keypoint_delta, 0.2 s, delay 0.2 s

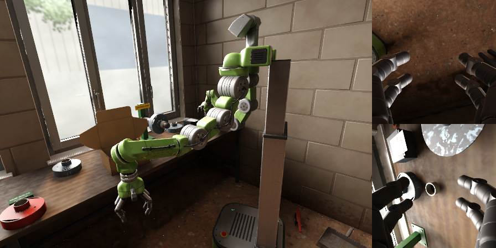R 130 441 1701, -23 77 60, 43 63 -64, 67, tips 18 -42 147, 18 41 146, -18 41 146, -18 -42 146. L -223 530 612, 0 100 0, -93 0 -38, 67, tips 18 42 147, 18 -42 146, -18 -42 147, -18 41 146. Base. Camera 654, -2 29 96, 100 5 0

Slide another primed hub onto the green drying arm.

R499500499503502498499497504t500500500i500500500m500500500r500500500 L500501499499500501499499501t500500500i500500500r500500500 B493595407
